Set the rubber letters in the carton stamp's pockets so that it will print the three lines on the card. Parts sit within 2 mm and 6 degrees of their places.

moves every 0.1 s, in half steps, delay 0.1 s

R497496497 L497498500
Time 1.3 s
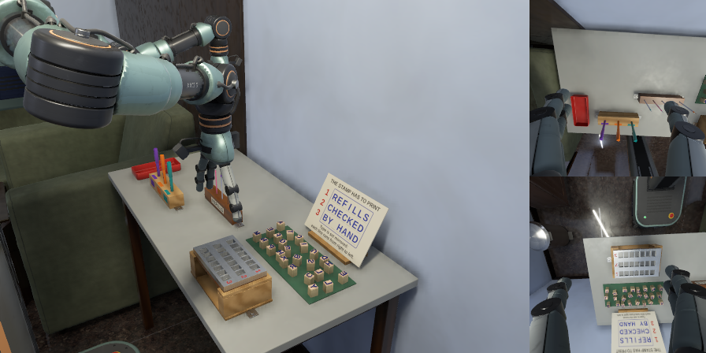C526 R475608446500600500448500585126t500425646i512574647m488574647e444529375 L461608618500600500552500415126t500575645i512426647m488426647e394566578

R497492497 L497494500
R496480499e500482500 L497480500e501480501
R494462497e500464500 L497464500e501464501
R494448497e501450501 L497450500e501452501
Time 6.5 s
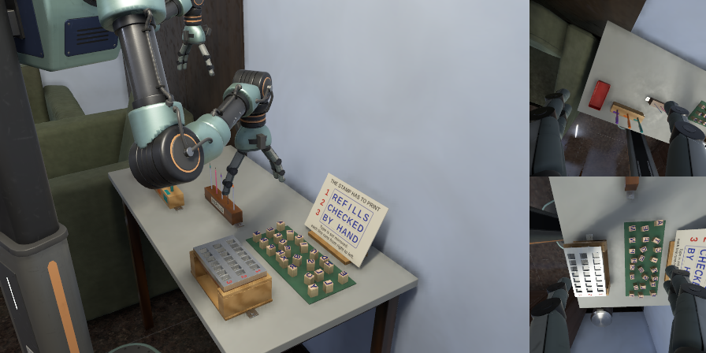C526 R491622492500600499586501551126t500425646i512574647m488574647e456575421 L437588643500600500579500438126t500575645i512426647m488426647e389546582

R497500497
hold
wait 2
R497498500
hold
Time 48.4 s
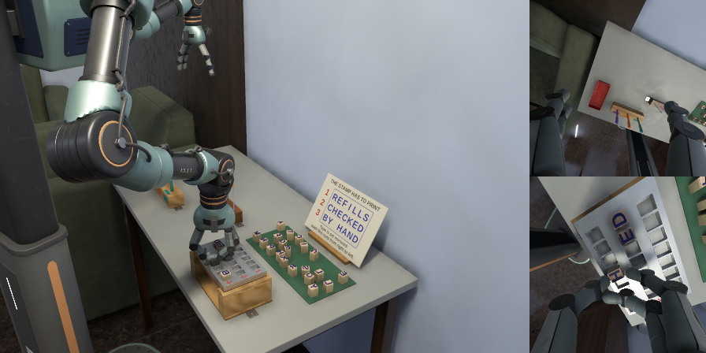C526 R469654460497600501599503511005t500481645i512519645m488488628e437559396 L437588643500600500579500438126t500575645i512426647m488426647e389546582

R528466499500502500500t500500501i500499501
R559478497
R589490500500504497500
R606500499
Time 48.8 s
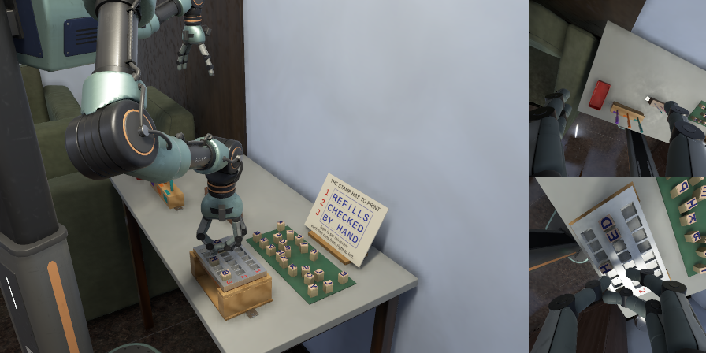C526 R479648460497600501599503510005t500481646i512518646m488488628e454555394 L437588643500600500579500438126t500575645i512426647m488426647e389546582

R612502498499504499500
R615506498499504499500
R612514498500504497500
R606528499501504496500
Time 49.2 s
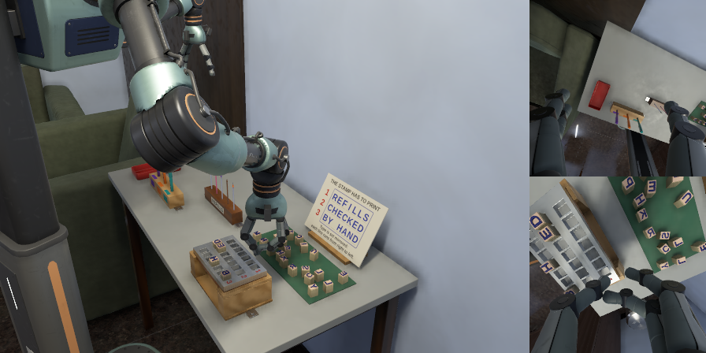C526 R504650460498600500600502507005t500481646i512518646m488488628e470554400 L438588643500600500579500438126t500575645i512426647m488426647e389546582

R603542499500504497500
R591548498500504497500
R585546498500504497500
R565540499500504497500
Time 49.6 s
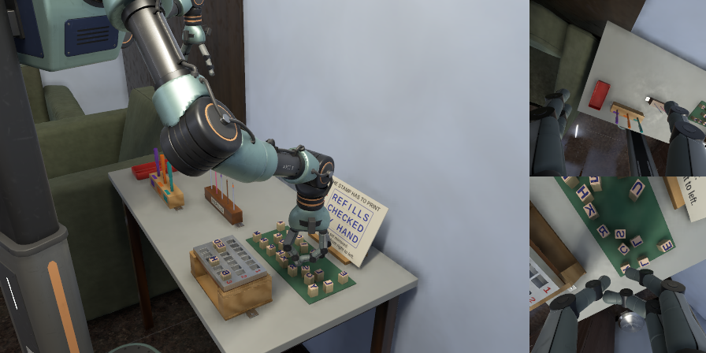C526 R527659460499600501600501503005t500481646i512518646m488488628e475564414 L437588643500600500579500438126t500575645i512426647m488426647e389546582

R547536499
R524528497
R504518498
R497508500
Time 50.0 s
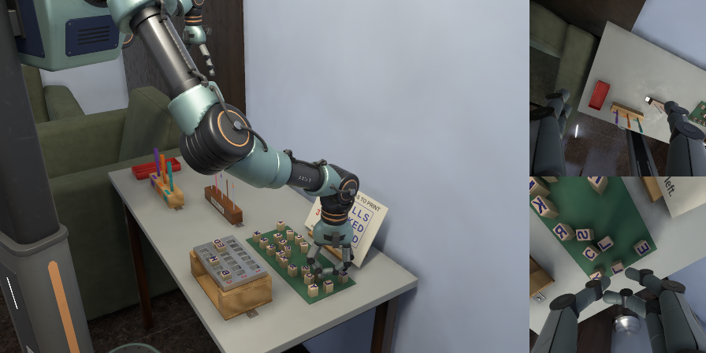C526 R536667460500600501600500502005t500481646i512518646m488488628e477568423 L438588643500600500579500438126t500575645i512426647m488426647e389546582

R497502500499500499500
R497498500
hold
hold
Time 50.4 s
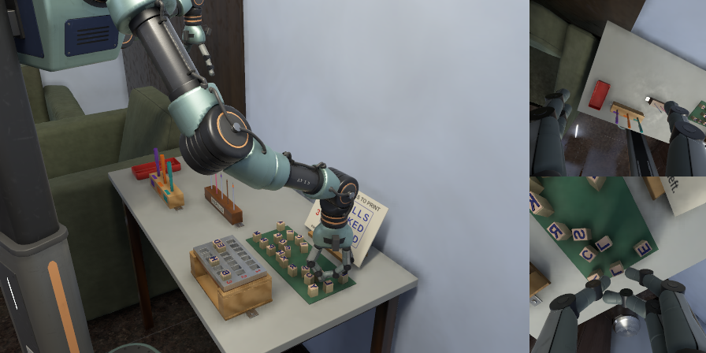C526 R536668460500600500600500502005t500481646i512518646m488488628e477568424 L437588643500600500579500438126t500575645i512426647m488426647e389546582

hold
R499502499
R499508499500498500500
R500518500
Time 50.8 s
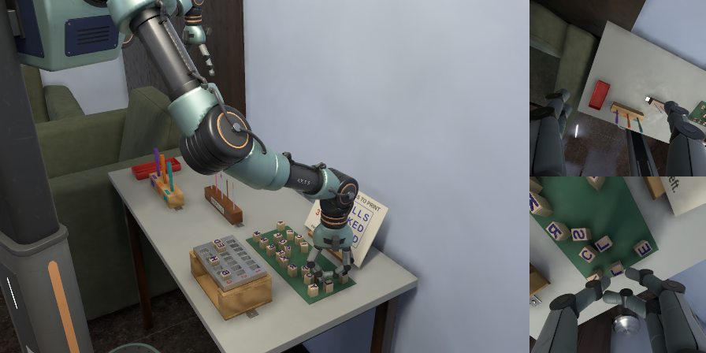C526 R536669460500600500600500503005t500481646i512518646m488488628e477569425 L437588643500600500579500438126t500575645i512426647m488426647e389546582

R500522500
R499518501
R499510501
Rt500500499
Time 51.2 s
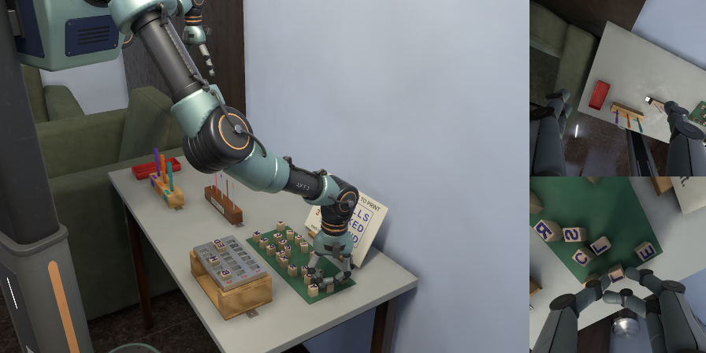C526 R536673460500600500600500503005t500481646i512518646m488488628e477570429 L438588643500600500579500438126t500575645i512426647m488426647e389546582

hold
hold
R499498499
hold
Ri500497501
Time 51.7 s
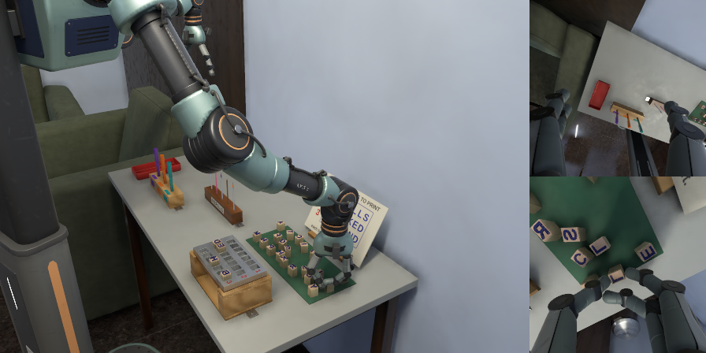C526 R536673460500600500600500503005t500481645i512518646m488488628e478570429 L437588643500600500579500438126t500575645i512426647m488426647e389546582

Ri500494498
Ri500493498
Ri500493498
Rt500501501i500493498
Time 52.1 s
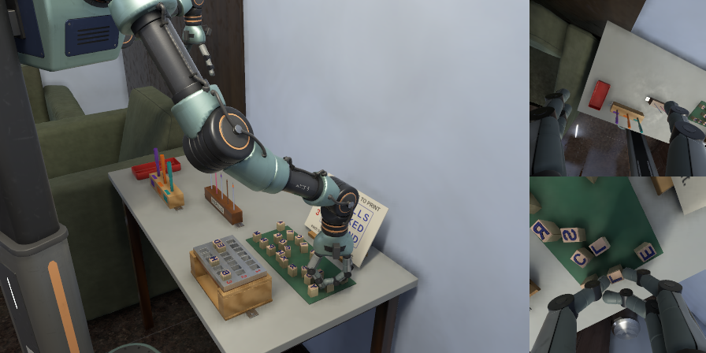C526 R536673460500600500600500503003t500480645i512513645m488488628e477570429 L437588643500600500579500438126t500575645i512426647m488426647e389546582

Ri500493497
Rt500503500
Rt500505499
Rt500507498
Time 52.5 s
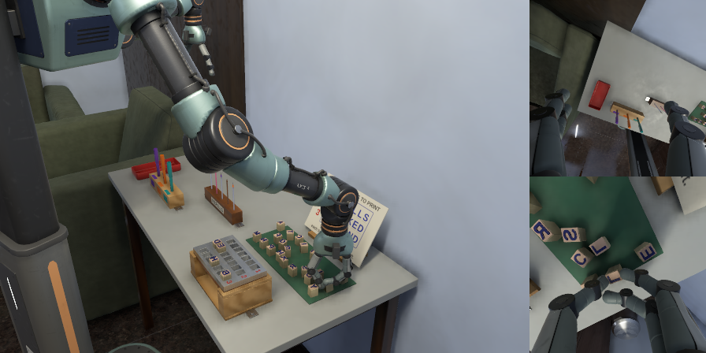C526 R536673460500600500600500503003t500480646i512511644m488488628e478570429 L437588643500600500579500438126t500575645i512426647m488426647e389546582

hold
hold
R497486500
R497470500
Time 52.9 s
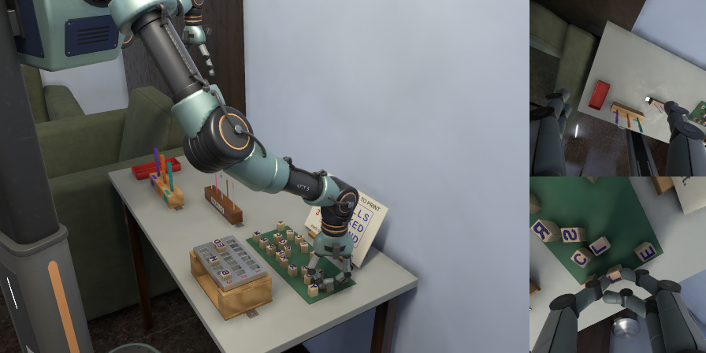C526 R536672460500600500600500503002t500481646i512512645m488488628e477570429 L437588643500600500579500438126t500575645i512426647m488426647e389546582

R493452499
R482440502
R457440512500498500500
R430444521501496501500
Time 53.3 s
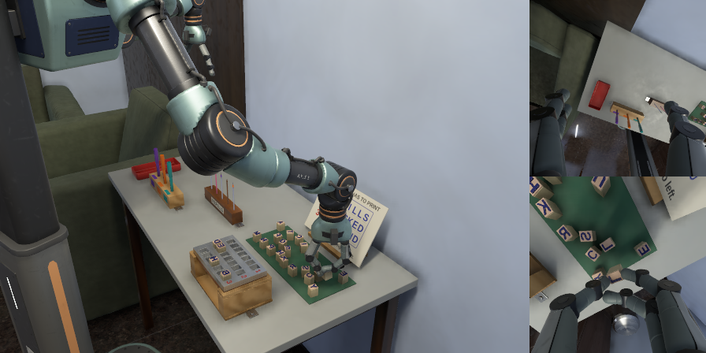C526 R532661462500600500600500503002t500481646i512512645m488488628e476565418 L438588643500600500579500438126t500575645i512426647m488426647e389546582

R411450527500496503500
R402452531500496503500
R400452534500494503500
R400456534500494503500
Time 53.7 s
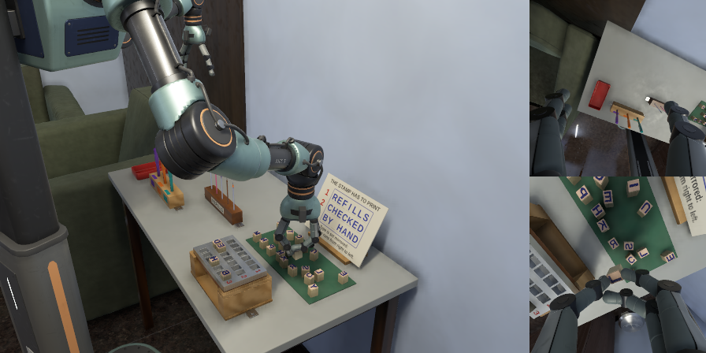C526 R512651468499600500600501507002t500481646i512512645m488488628e469562408 L437588643500600500579500438126t500575645i512426647m488426647e389546582

R400466534500496503500
R398474532502496504500
R405486531502494504500
R418496526500494503500
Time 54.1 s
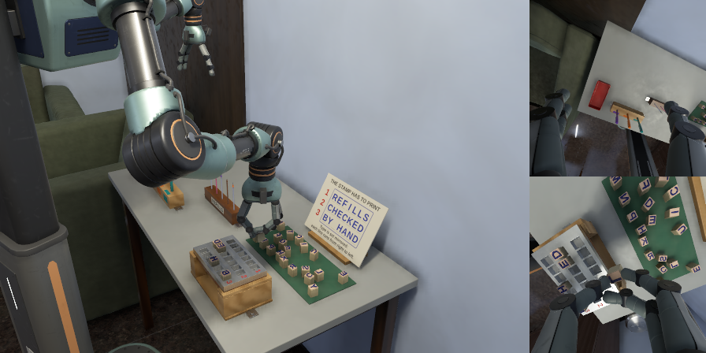C526 R490645475497600500599503511002t500481646i512512645m488488628e455567407 L437588643500600500579500438126t500575645i512426647m488426647e389546582

R436504520
R451510515499498501500
R472514510500498503500
R492516500
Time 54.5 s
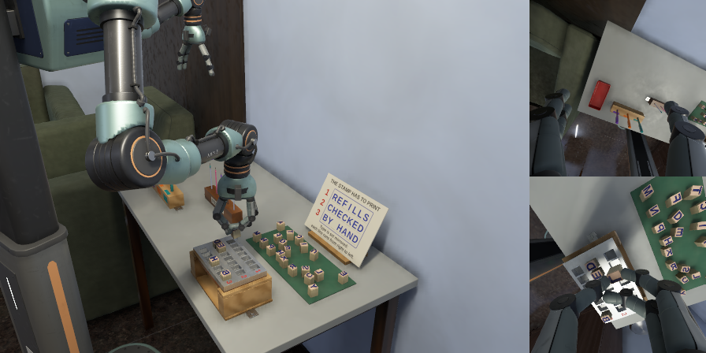C526 R480647479496600500599504513002t500481646i512512645m488488628e442572412 L437588643500600500579500438126t500575645i512426647m488426647e389546582

hold
hold
hold
hold
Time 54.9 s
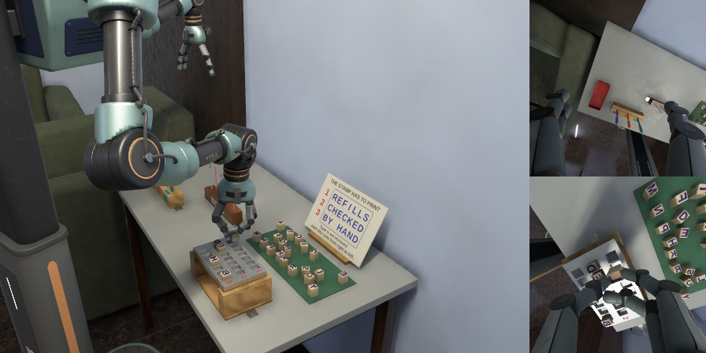C526 R480649478495600500599505513002t500481646i512512645m488488628e442572412 L437588643500600500579500438126t500575645i512426647m488426647e389546582

hold
R500500500496500504500
R500502500492500509500
R500504500492500509500
R500508500
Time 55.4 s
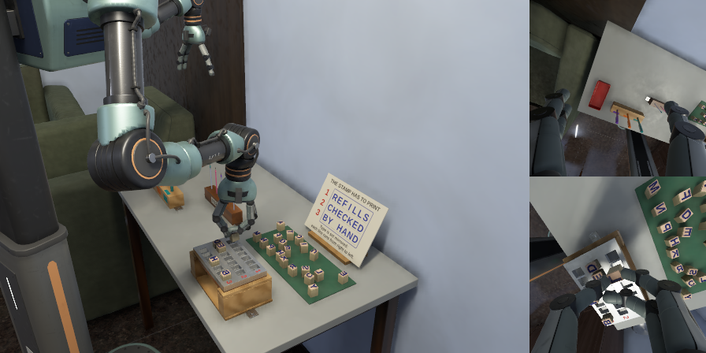C526 R480649478491600496599509513002t500481646i512512645m488488628e444574415 L437588643500600500579500438126t500575645i512426647m488426647e389546582

R497512500
R496516499
R497518497
R499518499
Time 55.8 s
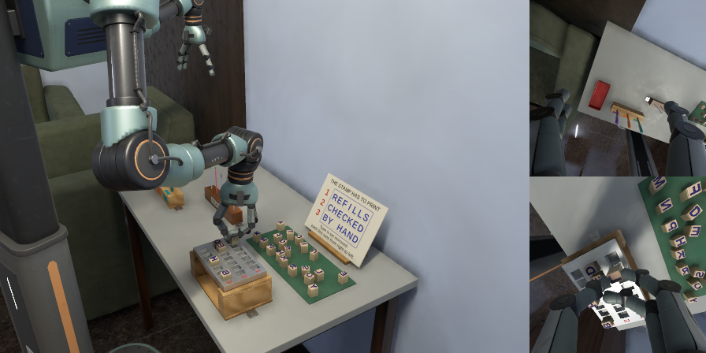C526 R480652478490599495599511513002t500481646i512512645m488488628e442575417 L437588643500600500579500438126t500575645i512426647m488426647e389546582

R500514500
R499510499
R499506499
hold
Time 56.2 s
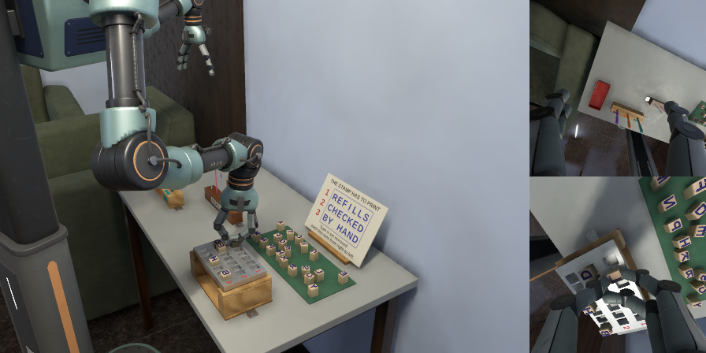C526 R480656479490599495599511513002t500481646i512512645m488488628e442575418 L437588643500600500579500438126t500575645i512426647m488426647e389546582

hold
hold
Rt500500499i500503499
hold
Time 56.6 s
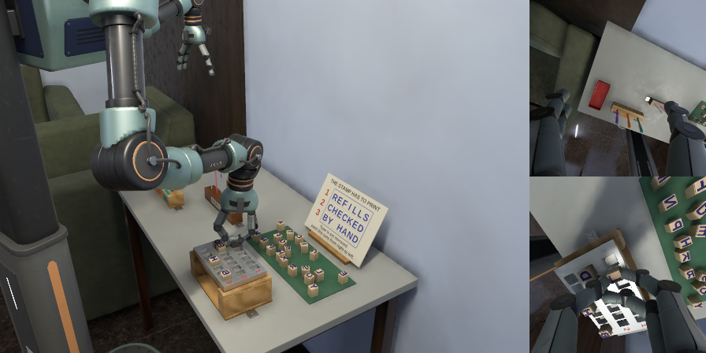C526 R480656479490599495599511513002t500481646i512513645m488488628e442575418 L437588643500600500579500438126t500575645i512426647m488426647e389546582

Rt500499498i500503499
Ri500503500
Rt500500499i500505500
Rt500500501i500503501
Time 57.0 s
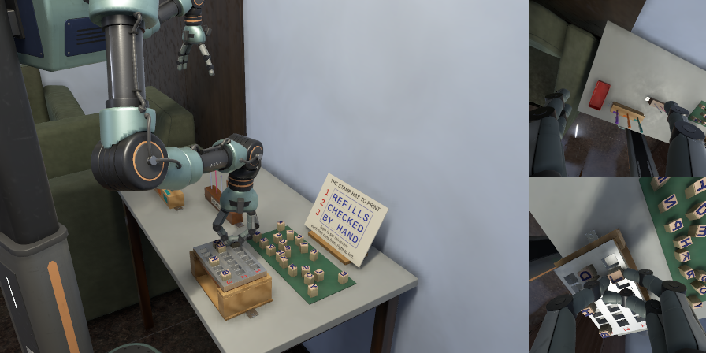C526 R480656479490599495599511513005t500480644i512517644m488488628e442575418 L437588643500600500579500438126t500575645i512426647m488426647e389546582

hold
Rt500501501i500499501
Rt500502501i500499501
Rt500503501
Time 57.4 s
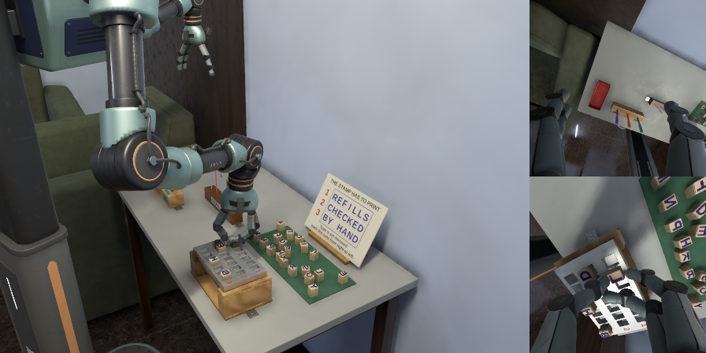C526 R480656479490599495599511513005t500481646i512518645m488488628e442575418 L437588643500600500579500438126t500575645i512426647m488426647e389546582

Rt500503500
Rt500503499
R499496499t500502498
R499484499t500500498
R500472500t500498499
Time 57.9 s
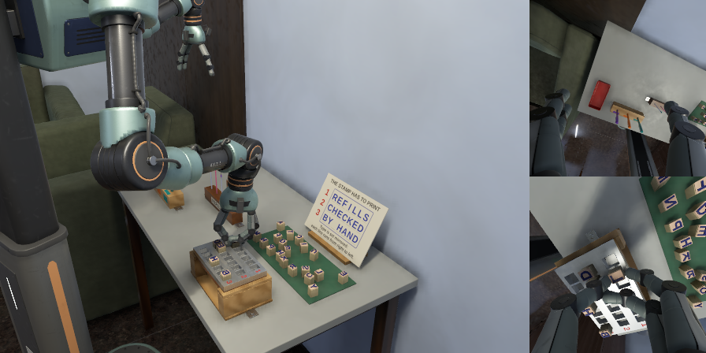C526 R480655478490599495599511513004t500483645i512518646m488488628e442575418 L437588643500600500579500438126t500575645i512426647m488426647e389546582

R506466511
R516466527500498500500t500499501i500500501
R533482554500496497500
R547500580501498496500
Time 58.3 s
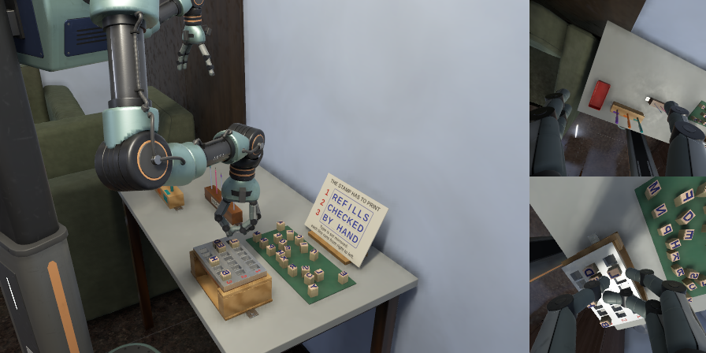C526 R483649483491599495599510514006t500481645i512518646m488488628e445577423 L437588643500600500579500438126t500575645i512426647m488426647e389546582

R553518593503498494500
R556530596503496494500
R557536595504496493500
R556538593504496493500
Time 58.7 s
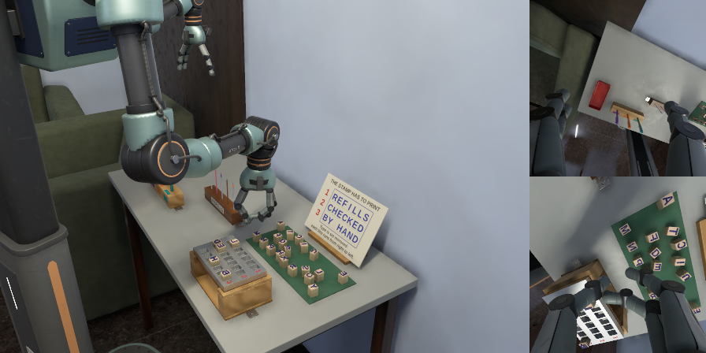C526 R495654503494600497598506516005t500481646i512518646m488488628e450583446 L437588644500600500579500438126t500575645i512426647m488426647e389546582

R554536589504496493500
R550532585505496494500
R537530566505496494500
R526528545
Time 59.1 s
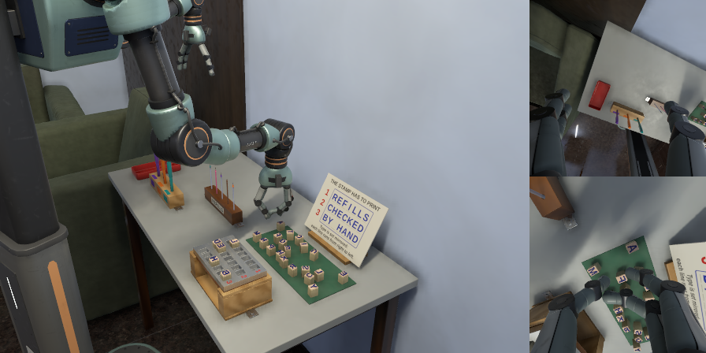C526 R506662523498600499598502519005t500481646i512518646m488488628e458581466 L437588644500600500579500438126t500575645i512426647m488426647e389546582

R514524523
R505518507
R499510499
hold
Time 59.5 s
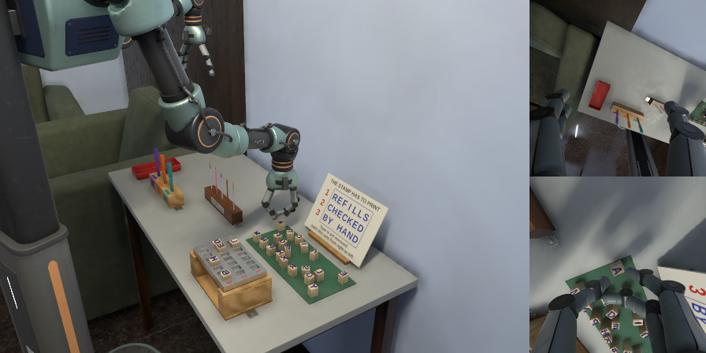C526 R509667528499600500598501520005t500481646i512518646m488488628e461580471 L437588644500600500579500438126t500575645i512426647m488426647e389546582

hold
hold
hold
R501504499
R504510498
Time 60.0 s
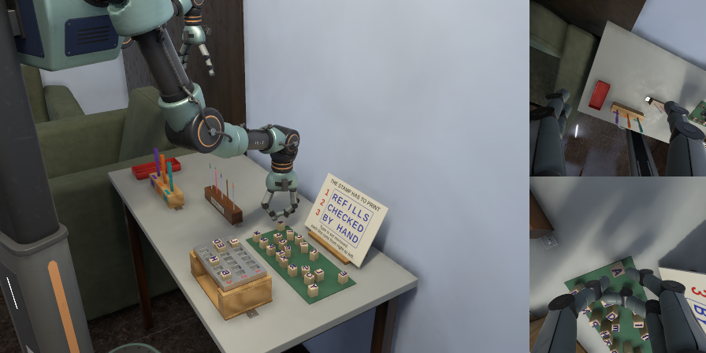C526 R509668528500600500598500520005t500481646i512518646m488488628e461580471 L437588644500600500579500438126t500575645i512426647m488426647e389546582

R501518499
R500522500
R500518500
R500510500
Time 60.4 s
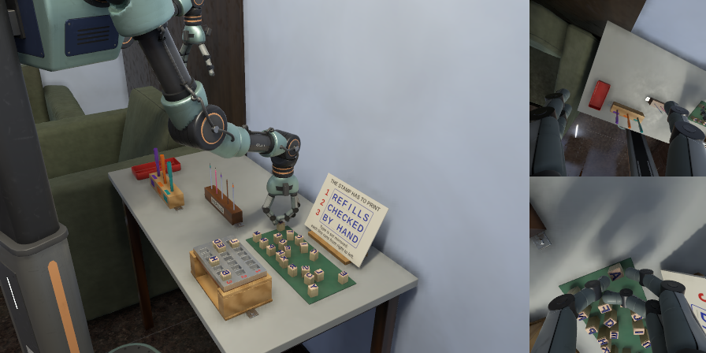C526 R510672528500600500598500520005t500481646i512518646m488488628e463578474 L437588644500600500579500438126t500575645i512426647m488426647e389546582

R500504500
hold
hold
hold
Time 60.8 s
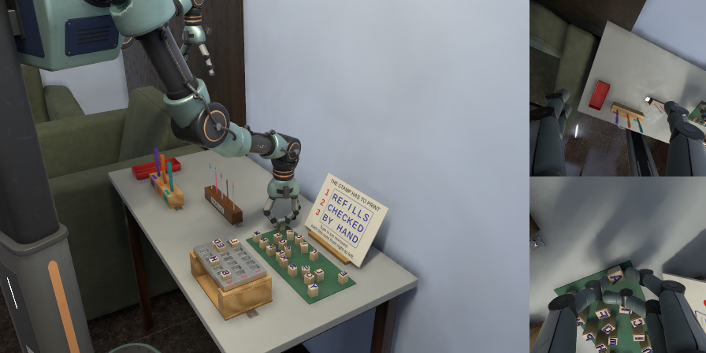C526 R510673528500600500598500520005t500481646i512518646m488488628e463578474 L437588644500600500579500438126t500575645i512426647m488426647e389546582

Ri500493498
hold
Ri500494498
Ri500494498
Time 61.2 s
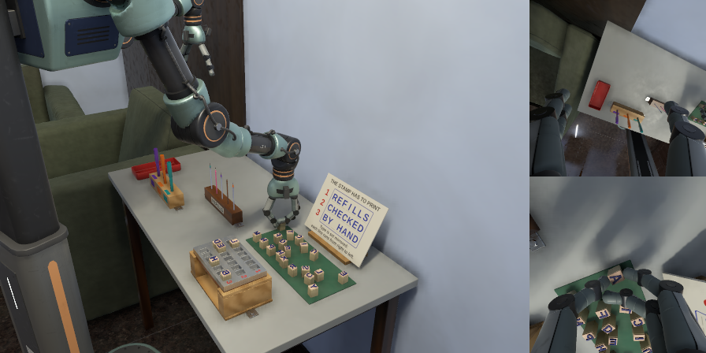C526 R510673528500600500598500520003t500480646i512514645m488488628e463578474 L437588643500600500579500438126t500575645i512426647m488426647e389546582

Rt500502499i500494498
Rt500503499
Rt500505498
Rt500506498
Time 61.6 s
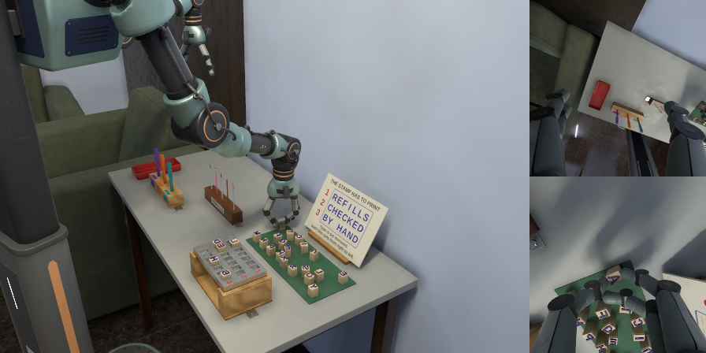C526 R510673528500600500598500520003t500480646i512512645m488488628e463578474 L437588643500600500579500438126t500575645i512426647m488426647e389546582

Rt500507498
hold
hold
R499484499
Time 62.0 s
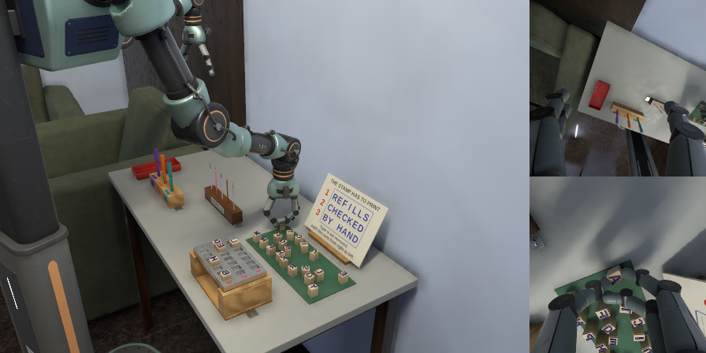C526 R510673528500600500598500520002t500482645i512513645m488488628e463578474 L437588644500600500579500438126t500575645i512426647m488426647e389546582

R497468497
R494450492
R488438481
R471442458500502500500
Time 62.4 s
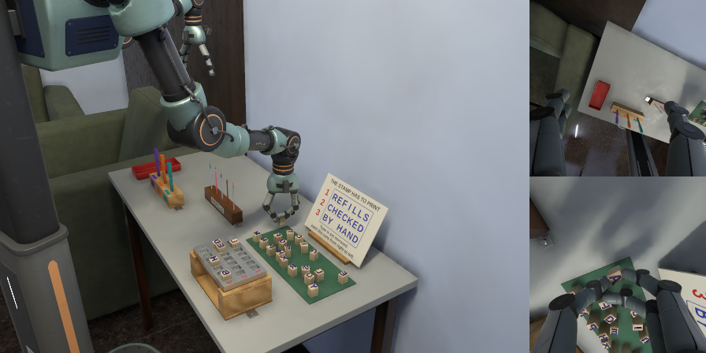C526 R510665527500600500598500520002t500482645i512513645m488488628e459581468 L437588644500600500579500438126t500575645i512426647m488426647e389546582

R456450436
R443452419499502501500
R439454413497502503500
R436458410499504504500
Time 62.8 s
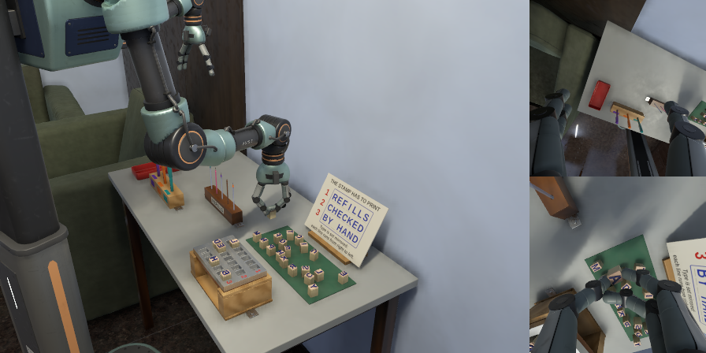C526 R500654513500600500598500519002t500482645i512513645m488488628e449583449 L437588643500600500579500438126t500575645i512426647m488426647e389546582

R434458406499504504500
R436466407499502504500
R434476406499502504500
R433486404499504504500
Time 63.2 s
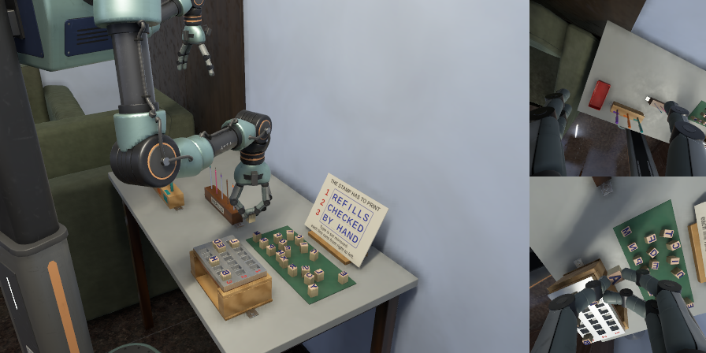C526 R486646492497600499599503516002t500482645i512513645m488488628e441578424 L437588643500600500579500438126t500575645i512426647m488426647e389546582

R436496407499504504500
R439500413
R443500422497502503500
R457504440
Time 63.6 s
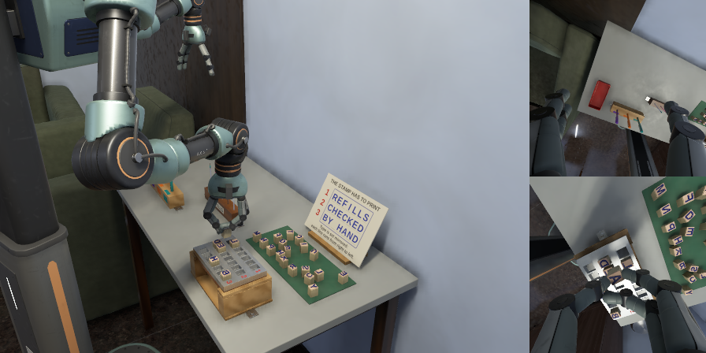C526 R472645473495600499599505514002t500482645i512513645m488488628e437566404 L437588643500600500579500438126t500575645i512426647m488426647e389546582

R468510455500502503500
R482514475
R492516490499500501500
R497510497
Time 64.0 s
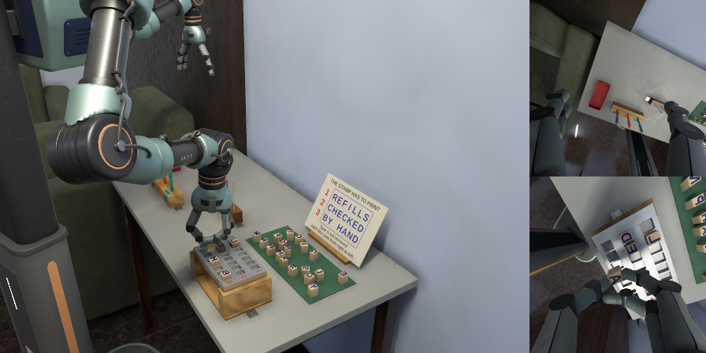C526 R467648465493600498599507513002t500482645i512513645m488488628e435562400 L437588643500600500579500438126t500575645i512426647m488426647e389546582

hold
hold
hold
hold
R499500499504502493500
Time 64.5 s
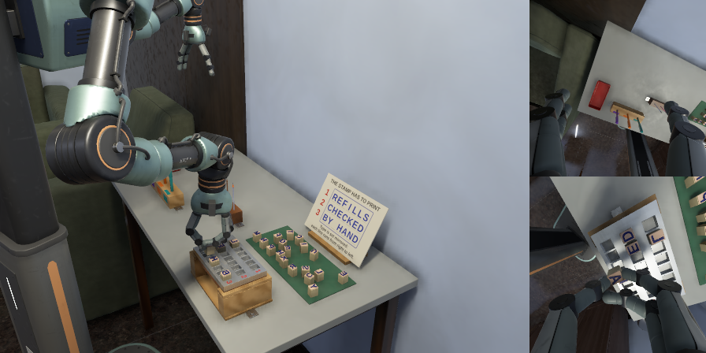C526 R466649464493600498599507513002t500482645i512513645m488488628e435563400 L437588643500600500579500438126t500575645i512426647m488426647e389546582

R497502500506504487500
R496504499507502490500
R496506499504500493500
R497512497
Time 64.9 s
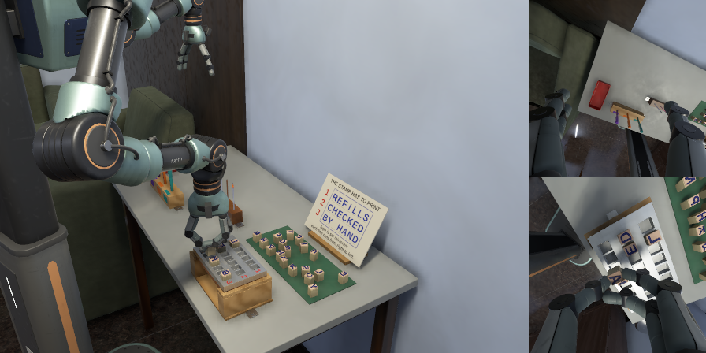C526 R466650465500600502599499512002t500482645i512513645m488488628e430561399 L437588643500600500579500438126t500575645i512426647m488426647e389546582

R499516499
R500518500
R500518500
R499516499
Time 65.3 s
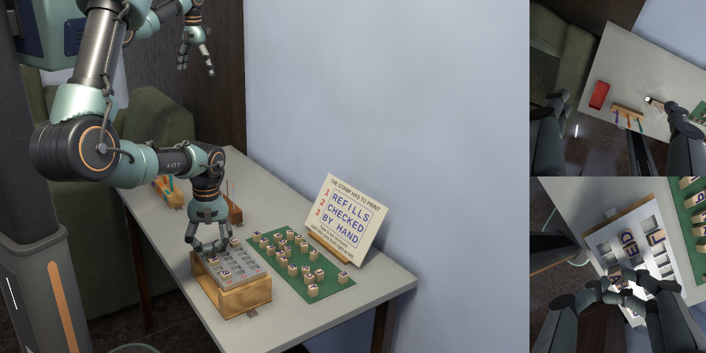C526 R466654465501600502599499512002t500482645i512513645m488488628e428563401 L437588643500600500579500438126t500575645i512426647m488426647e389546582

R499510499
R499504499
hold
hold
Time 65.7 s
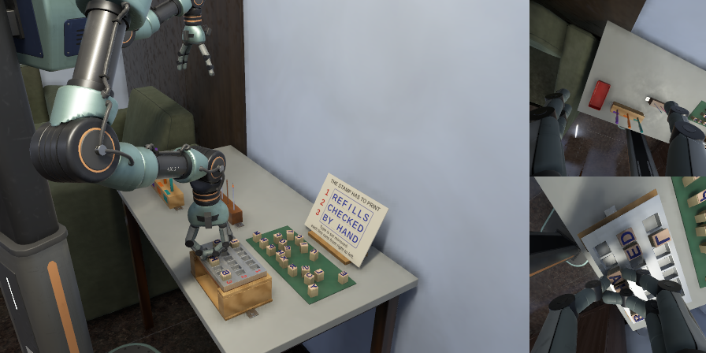C526 R466656465501600502599499512002t500482645i512513645m488488628e428563402 L437588643500600500579500438126t500575645i512426647m488426647e389546582

Rt500499501i500504500
Rt500498501i500503499
Ri500503499
Ri500504500
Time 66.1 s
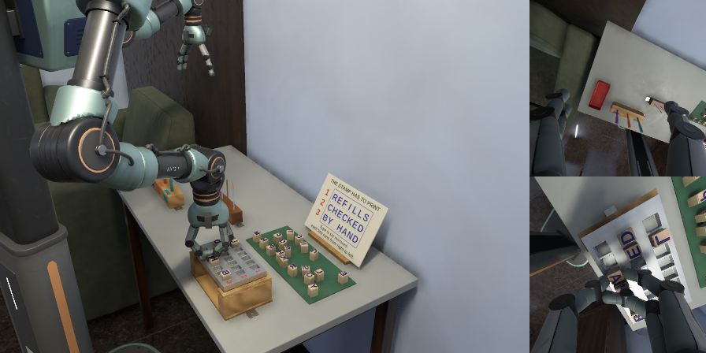C526 R466656465501600502599499512005t500480646i512516644m488488628e428563402 L437588643500600500579500438126t500575645i512426647m488426647e389546582

Rt500500499i500503501
Rt500501499i500501501
hold
Ri500499501
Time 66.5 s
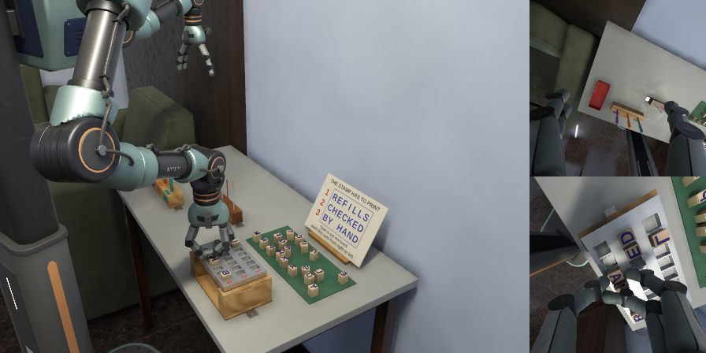C526 R466656465501600502599499512005t500481645i512518645m488488628e428563402 L437588643500600500579500438126t500575645i512426647m488426647e389546582

Ri500500501
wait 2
R499488499
R499474501
R506466505
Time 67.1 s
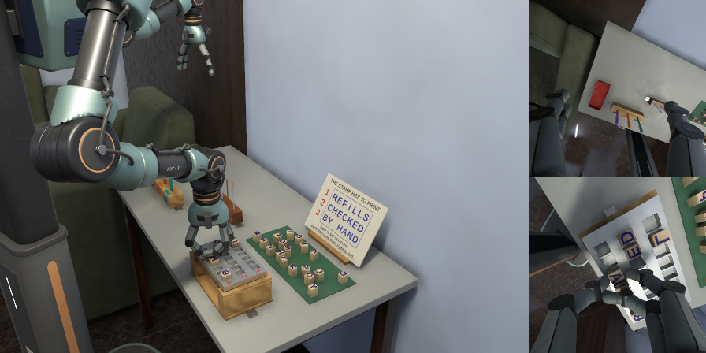C526 R466654465501600502599499512005t500481645i512518646m488488628e428562401 L437588643500600500579500438126t500575645i512426647m488426647e389546582

R516466515500498500500
R537476531500492500500
R556488548500486500500
R571498561500482500500
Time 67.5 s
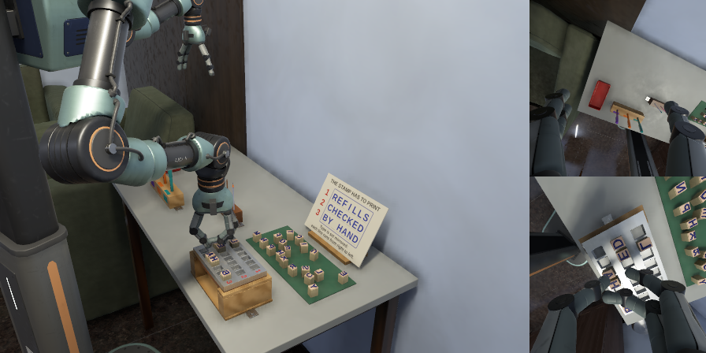C526 R472648470501600502599499516005t500481645i512518646m488488628e436566404 L437588643500600500579500438126t500575645i512426647m488426647e389546582

R579502568499480501500
R582508571499478499500
R580518569499478499500
R576532565500478500500
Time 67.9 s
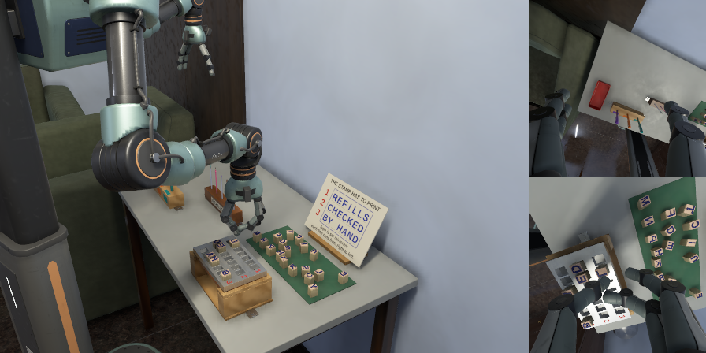C526 R490650485500600501595499531005t500481645i512518646m488488628e448577422 L437588644500600500579500438126t500575645i512426647m488426647e389546582

R570544560500478500500
R564546555499480499500
R555544549500482497500
R543538539501484499500
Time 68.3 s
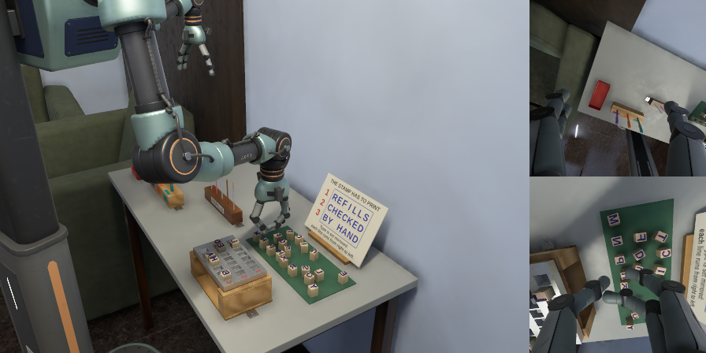C526 R505660498500600500589500546005t500481645i512518646m488488628e456581441 L437588643500600500579500438126t500575645i512426647m488426647e389546582

R528532525500488500500
R516526512
R503518503500498497500
hold
